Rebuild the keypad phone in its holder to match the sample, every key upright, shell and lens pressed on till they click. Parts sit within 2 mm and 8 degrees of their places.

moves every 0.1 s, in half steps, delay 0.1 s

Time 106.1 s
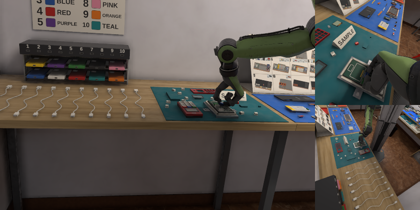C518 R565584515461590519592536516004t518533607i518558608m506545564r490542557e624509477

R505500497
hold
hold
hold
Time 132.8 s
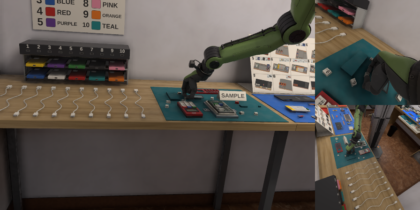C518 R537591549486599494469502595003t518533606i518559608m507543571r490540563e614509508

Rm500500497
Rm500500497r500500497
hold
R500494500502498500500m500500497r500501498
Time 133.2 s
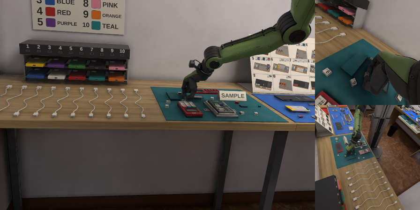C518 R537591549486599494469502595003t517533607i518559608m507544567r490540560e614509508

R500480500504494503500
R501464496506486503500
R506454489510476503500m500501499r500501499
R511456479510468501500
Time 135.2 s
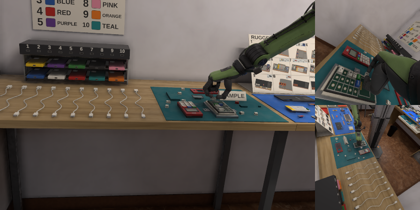C518 R559580520484599506401484504003t517533607i518558608m507544564r490542558e647491517

R532502462507474505500
R522504473505484505500
R512502490502492502500
hold
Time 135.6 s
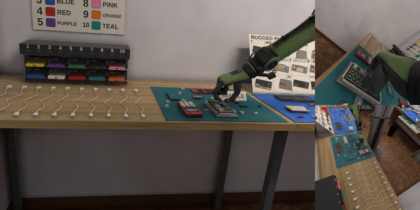C518 R564581514480598509403481486003t517533607i518558608m507544564r490542558e652489515

hold
hold
hold
hold
hold
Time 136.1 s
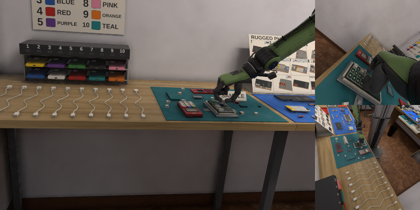C518 R565581514479598508403481486003t517533607i518558608m507544564r490542558e652489515

R498504500500500502500
R498508500499500504500
R500512498501500504500
R500514500
R500512500502500502500
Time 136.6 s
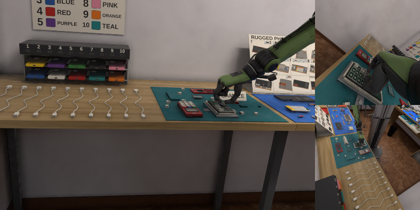C518 R564582514477597508403479486003t517533607i518558608m507544564r490542558e652491513

R500508502502500502500
R500504502
R500502500
R502500498
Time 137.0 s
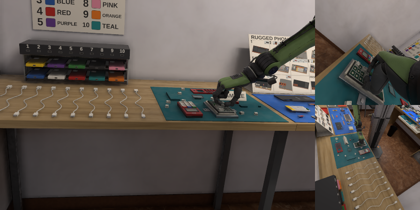C518 R564584514476597509404478485003t517533607i518558608m507544564r490542558e652492511

R504500499
hold
hold
Rt501503498i501497499
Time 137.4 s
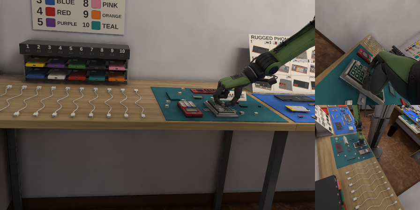C518 R565584514476597509404478485003t517533607i518559608m507544564r490542558e652492511

Rt500501499i500499499
Rt500499500i500501500
R500500498500500500500t500497501i500502500
R500500498t500495501i500503500
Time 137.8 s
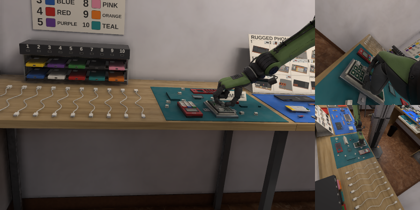C518 R565584514476597509404478485004t517533606i518559608m507544564r490542558e652492511

Rt500496500i499506500m500499503r500499503
Rt500498499m500500506r500499505
Ri499503499m500499507r500499506
Rm500500506r500499505
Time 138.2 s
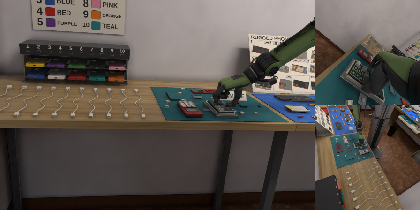C518 R565584514476597509404478485011t517528607i518564608m507544567r490541560e652492511

hold
Rm500500502r500500502
hold
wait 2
Rm500500501
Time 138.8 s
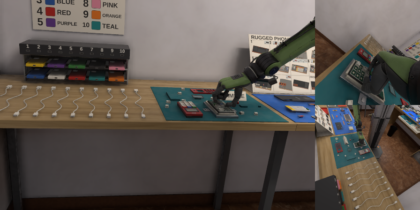C518 R565584514476597509404478485011t517528606i517565608m507543574r490540566e652492511

hold
R498500500
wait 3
R502490502500496500500t500499500i500501500
R507482507500492498500
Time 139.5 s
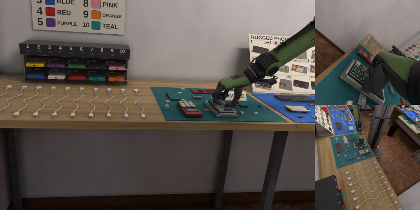C518 R565584514476597509404478485011t517528606i517565608m507543574r490540566e652492511

R520488529495500491500
R534498556490514484500
R546506572487522480500
R550508574487526480500
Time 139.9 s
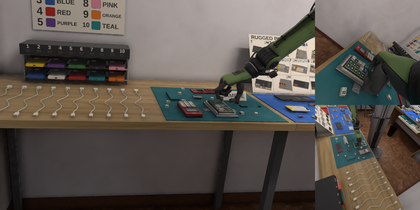C518 R572583524486599504401487492012t517527606i517566608m507543574r490540566e650483521

R548508570489530480500
R545508563490532482500
R542508559492532485500
R540506557494532487500
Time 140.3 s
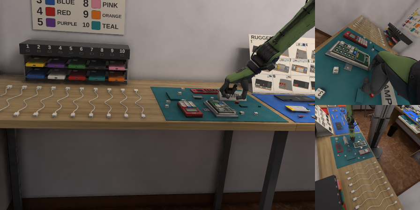C518 R582584536498600498401499513012t517527606i517566608m507543574r490540566e648478526

R535504550496530489500
R526502540495524491500
R515500522499514496500
R505500509
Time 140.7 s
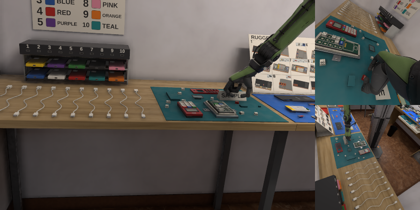C518 R589585546505600494406507532012t517527606i517566608m507543574r490540566e647474529

hold
hold
R500500498
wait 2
R501514496501500504500
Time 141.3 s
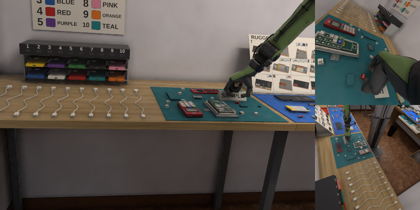C518 R589585546505600494406507533012t517527606i517566608m507543574r490540566e647474529

R499528492503500507500
R499526494505500505500
R498518498504500503500
hold
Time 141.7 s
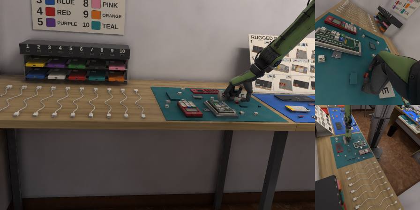C518 R589590546502600496406503533012t517527606i517566608m507543574r490540566e649480524

hold
R500500500
hold
Rt500504500i500496500
Rt500505500i500495500
hold
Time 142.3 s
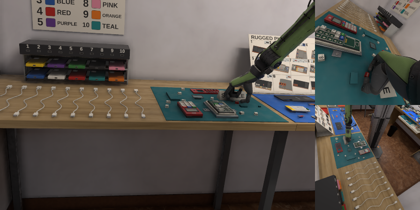C518 R589590546501600497406502533011t517528606i517566608m507543574r490540566e649481523

Ri501495500
Ri501495500
Rt500502500i501495500
Rt500503500i500495500
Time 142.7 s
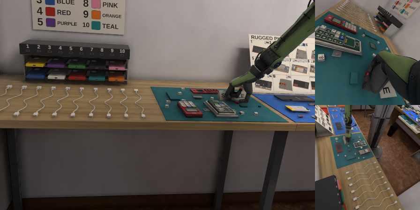C518 R589590546501600497406502533004t517532606i518559608m507543574r490540566e649481523

Rt500500499i500499499
Rt501503498i501497498m500500497r500500497
Ri501497497
Rt501505498i501496498m500500497r500500497
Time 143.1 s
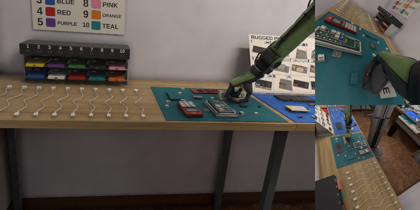C518 R589590546501600497406502533004t517532606i519558608m507543574r490540565e649481523

Rt500504498i500495498m500500497r500500497
Rm500500497
Rm500500497r500500497
Rm500500497r500501497
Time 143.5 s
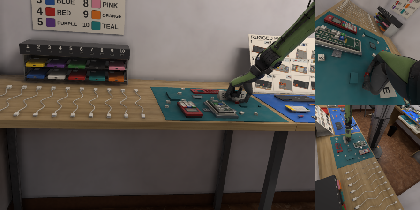C518 R589590545501600497406502533003t518533607i518559608m507543569r490540561e649481523

R500498500500498500500
R500492500500494500500m500500497r500501498
R500480500498490498500
R500462500490496497500
